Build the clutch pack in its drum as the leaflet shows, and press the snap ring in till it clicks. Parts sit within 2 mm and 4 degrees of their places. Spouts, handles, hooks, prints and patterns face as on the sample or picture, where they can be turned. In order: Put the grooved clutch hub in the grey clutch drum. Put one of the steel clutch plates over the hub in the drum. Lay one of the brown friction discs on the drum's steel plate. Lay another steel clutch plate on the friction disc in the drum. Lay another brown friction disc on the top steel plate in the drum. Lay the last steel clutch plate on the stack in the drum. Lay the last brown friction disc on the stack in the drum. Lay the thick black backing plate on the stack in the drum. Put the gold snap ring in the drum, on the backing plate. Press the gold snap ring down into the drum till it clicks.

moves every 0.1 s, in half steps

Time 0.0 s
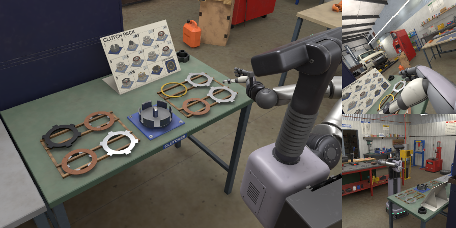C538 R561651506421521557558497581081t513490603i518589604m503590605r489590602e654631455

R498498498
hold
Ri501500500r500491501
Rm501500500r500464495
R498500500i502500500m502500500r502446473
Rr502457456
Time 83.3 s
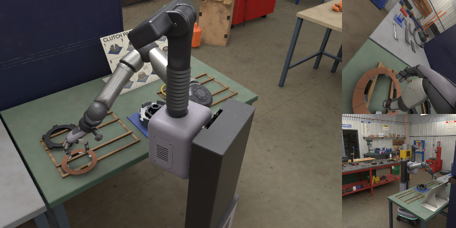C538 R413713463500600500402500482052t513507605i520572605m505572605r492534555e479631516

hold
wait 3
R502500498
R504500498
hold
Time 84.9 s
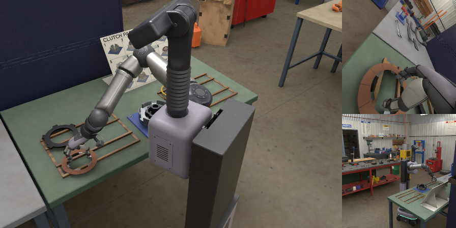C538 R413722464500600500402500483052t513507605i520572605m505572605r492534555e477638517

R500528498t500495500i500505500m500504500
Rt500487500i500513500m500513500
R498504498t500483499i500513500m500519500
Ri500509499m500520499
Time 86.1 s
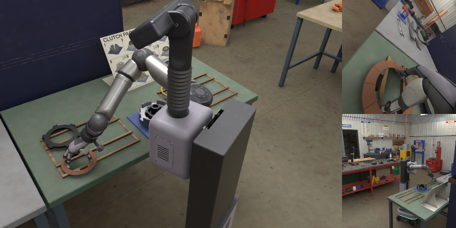C538 R413725463500600500402500482073t512498605i519585606m507584607r492534555e475641516

R489500505t502478492i502512495m494524493
R489496505t502477491i502513495m493525492
R489490505t504476490i502514494m493526491
R491470505t505475490m492527491
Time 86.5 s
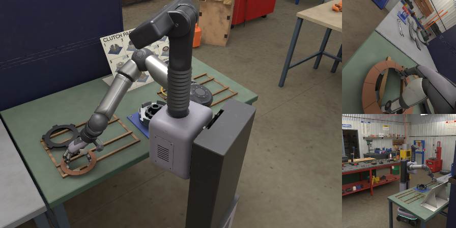C538 R413725462500600500402500482074t513498605i519585606m507584607r492534555e475641516

R491446505t504474489i503515493m491528490
R497420510t503472488i503515493m491527490
R509408511t503469487i504514493m492526489
R527408529t503467485m493526489
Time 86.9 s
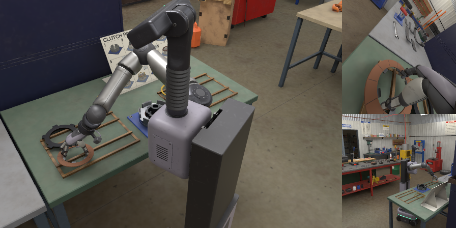C538 R412714464500600500401500483074t514501606i518588605m504588606r492534555e479632516

R547420549t502465484i505514493e579444533
R566444574t501464482m494527489e603464550
R580466591t501462481i506514493e620480558
R589484602e631494555
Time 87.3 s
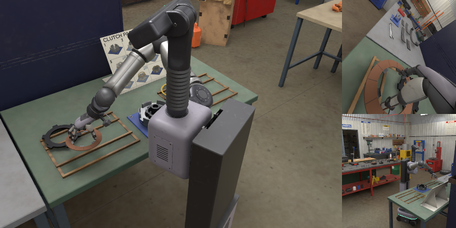C538 R421704475500600500401500483074t514501606i518588605m504588605r492534555e495625524

R595492603t501462482i507514493m494528489e641506550
R597498601502498498500m495528489e646516540
R600498598i508515493
R602498594m495528489
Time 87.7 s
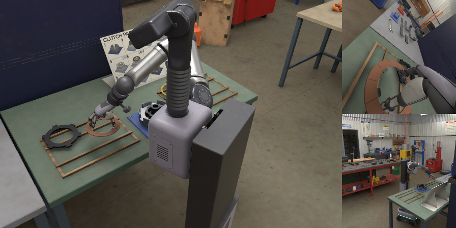C538 R438703494500600500402500483074t514502606i519589604m505589605r492534555e519627531

R603498590t501461481
R596500579t501460480i507514493m494528488
R587500570t501459480
R580500559t501459479i507514493
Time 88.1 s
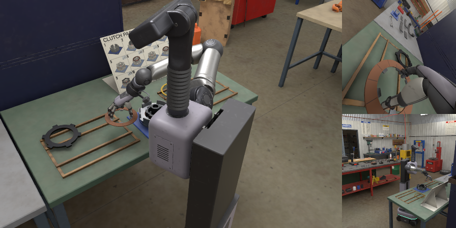C538 R454703508499600501402500483074t514502606i520589604m505589606r492534555e547641532

R580500557500498498500t501458478e610704450
R586502556e584696429
R599502565t501459479i507513493
R609502572i507512494
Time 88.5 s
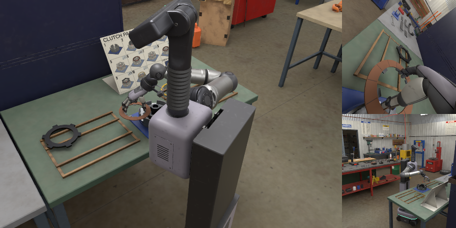C538 R468702518499600500402499481074t513502606i520588604m506589606r492534555e563673522

R607504570t502459479i507511495m494529488
R598506563i506509496
R571512546500500498500i506507497m493529487
R545520531t502461481i505502500m493527488e514524465
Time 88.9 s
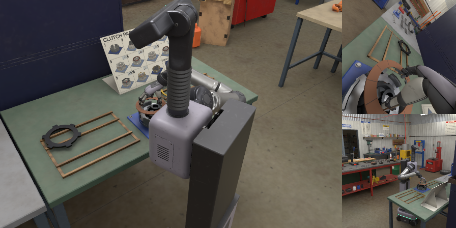C538 R485703529499600500402499481074t514501606i520587603m506588606r492534555e571685509

R522524517i505499502m493529488
R509520507t502462481i504497502m493529488
Ri504499501
Ri504499500m493532487
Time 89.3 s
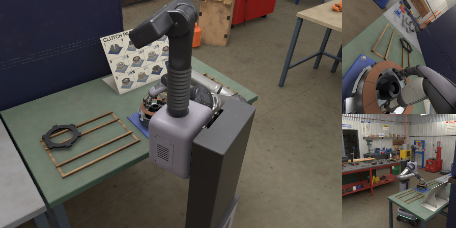C538 R488707531499600500402500481074t513498606i520584606m505585606r492534555e572687506

Ri504499500
R498500498m493533486
Ri504499500m493534485
Ri503498500
Rt503465481i503498500
Ri503497501
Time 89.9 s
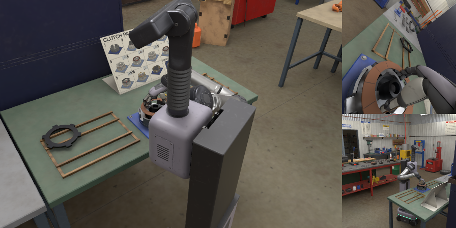C538 R488707531500600500402500481074t513496605i520583605m505583606r492534555e572687506

R496498500i503497501m493536486
Ri503496501
hold
Ri503496501
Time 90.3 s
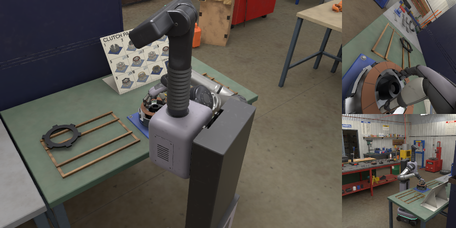C538 R487707531500600500402500481074t513495605i520581606m505582606r492534555e572687506

Ri503495501
hold
Rt504467482i502495501
hold
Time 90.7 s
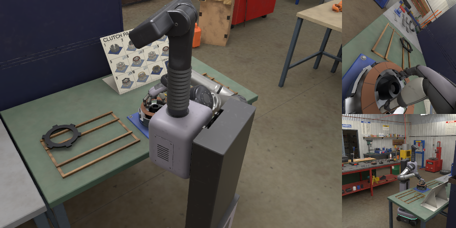C538 R487707531500600500402500481072t513496605i519577607m505583606r492534555e572687506

hold
R498506498t504465481i503501500m494538484
R498512498i503502500
R498518498i503502499
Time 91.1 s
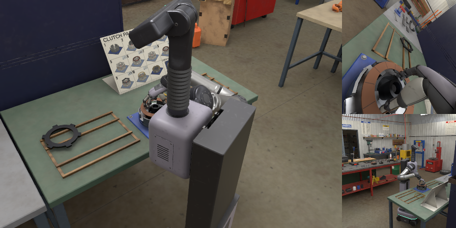C538 R487709531500600500402500481072t513496605i519578607m505583606r492534555e572687506

R498518498t502484494i502500500m498515496
R498512498t500498500i501503500m500504499
R498506498t500511501i500499500m500496499r500500498
Rt500520501i500495500m500491499
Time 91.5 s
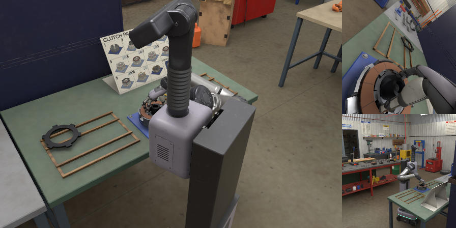C538 R487711531500600500402500481065t513502606i520577607m505582605r492534554e572688505

R498498498t500520501m500489500r500500497
R498496498t500515499i500494500m500491500
R498496500t499485498i500507498m501506500r500500503
R498496500t499481498
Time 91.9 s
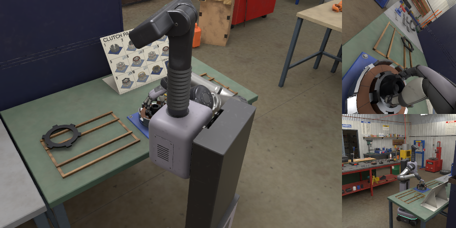C538 R487711531500600500402500481046t513514606i520573607m505573605r492534553e572688505

Rt499482498r500500503
Rt500493499
R498496498
R498488498
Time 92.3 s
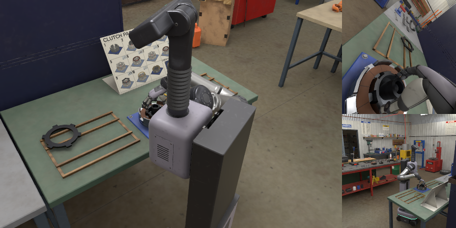C538 R487710531500600500402500481071t512497605i520581605m506581605r492534556e572687505

R498474498
R498458500
R498456500
R498464500
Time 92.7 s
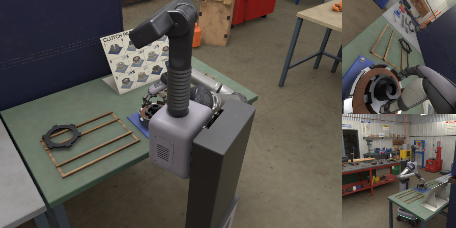C538 R487704531500600500402500481071t513497605i520581605m506581605r492534556e572686507

R498478498
hold
R500496498
hold
hold
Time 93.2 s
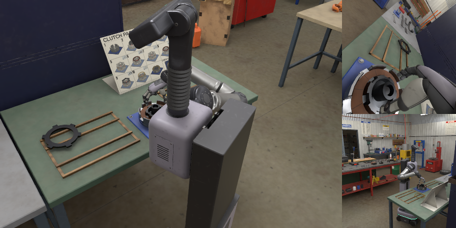C538 R487702531500600500402500481071t513497605i520581605m506581605r492534556e572685508

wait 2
Rt500499500i499502500m499492499
Rt500496500i497505500m498476492
Rt500494499i494507499m499461474
Rt500494499i494505499m500466463
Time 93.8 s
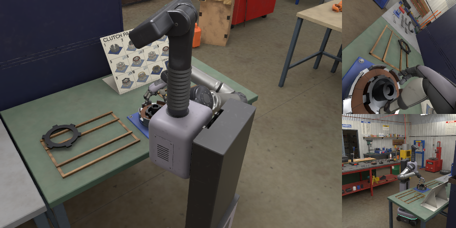C538 R487702531500600500402500481065t512493604i516586605m504555596r492534556e572685508

Rt500496499i496503499
Rm501494485
Rm501498494
Rm500499495
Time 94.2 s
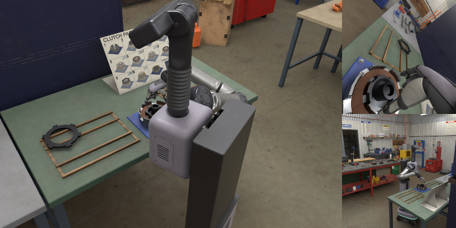C538 R487702531500600500402500481060t512490603i513589604m505537566r492534556e572685508

R496500498t500506501i500495501
R492500497t500510499i500489498m500500498
R485498494t500511495i500488495
R465498490t500512488i500487486e485490523
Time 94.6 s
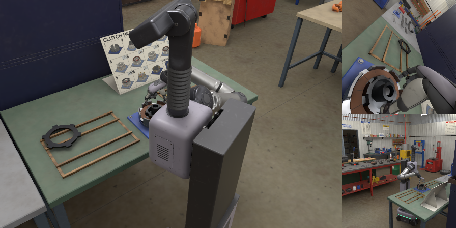C538 R486702531500600500402500481045t513500603i513578603m505536562r492534556e571685509

R439498483500500502500t500511488i500489489
R412500476500502502500t500508494i500496497
R395498470500502502500t500505498i500497500m500500499r500500499
R383498467500502502500t500502498i500498498m500501500r500501500
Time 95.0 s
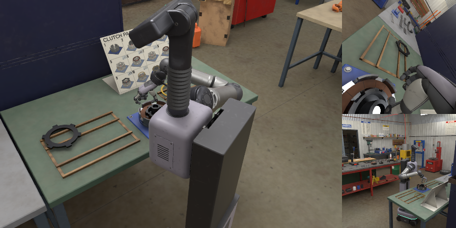C538 R474702527499600500402499482029t513511593i513568594m505536562r492534556e566677518

R379498465500502504500t500502498i500499497r500501500
R377500464500504504500i500499498m500500501r500500501e399298575
R377500464r500499500
R375500462500502504500i500499500
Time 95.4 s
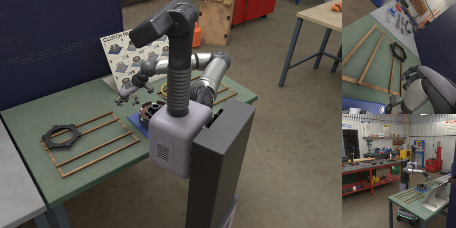C538 R454702522498600500401498484026t513513591i513566591m505537563r492534556e550646531

R372500460499502506500
R372500460
R374500460497500506500
R374500460497500506500
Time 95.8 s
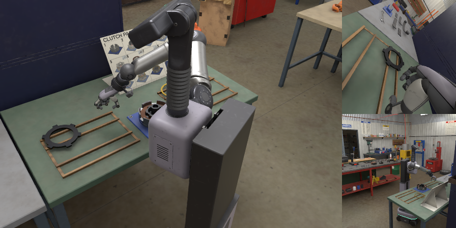C538 R433702516497600500401497485026t513513591i513566591m505537563r492533555e523628532

R374498460
R372498458500502504500
R374498458500502504500
R374498460499502506500e389520466
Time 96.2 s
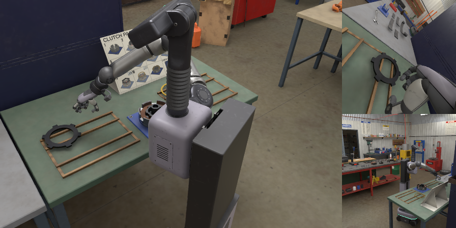C538 R411702510495600500401495485026t513513591i513566591m505537563r492533555e501626527

R375502462e395534464
R375510462500502504500e396546458
R375524462500502504500e397558452
R377540462500504504500
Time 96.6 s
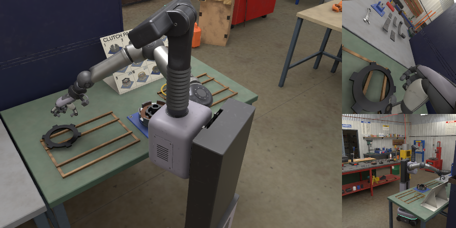C538 R390704504493600499401493486026t513513591i513566591m505537563r492533555e483633520

R385552465
R401556469500502504500
R422550475
R450536482
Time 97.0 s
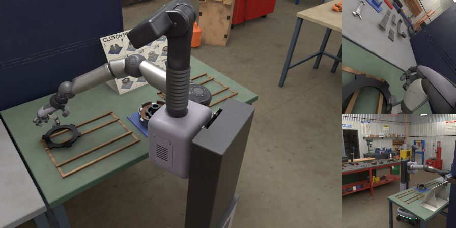C538 R374712499492600499401492487026t513513591i513566591m505537563r492533555e469646510

R473520491
R489508495
R496502498
hold
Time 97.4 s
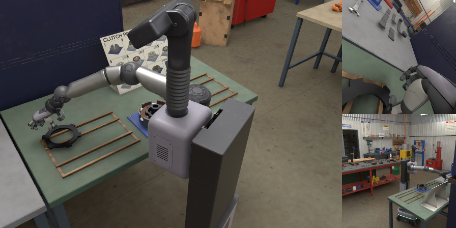C538 R369716497491600499401491487026t513513591i513566591m505537563r492533555e466651507

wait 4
R502498498
hold
hold
R504502498500500502500
R506508501
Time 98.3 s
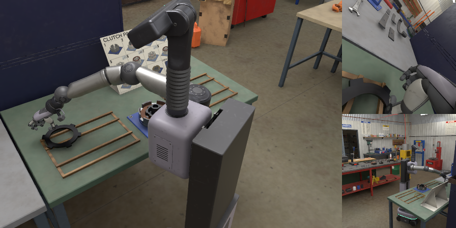C538 R369716497491600499401491488026t513513591i513566591m505537563r492533555e466651507

R506524503
R506540503
R504552500500502500500
R502554498
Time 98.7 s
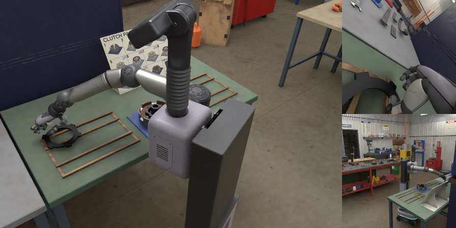C538 R370723498490600499401490488026t513513591i513566591m505537563r492533555e466654507

R502542498
R500526498
R502512498
R500504498
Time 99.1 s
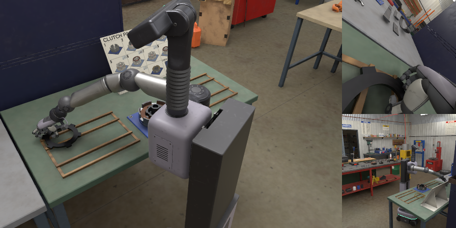C538 R370728498490600499401490488026t513513591i513566591m505537563r492533555e465658506

hold
Rt501504500i501496500
Rt501505500i501495500
Rt501504500
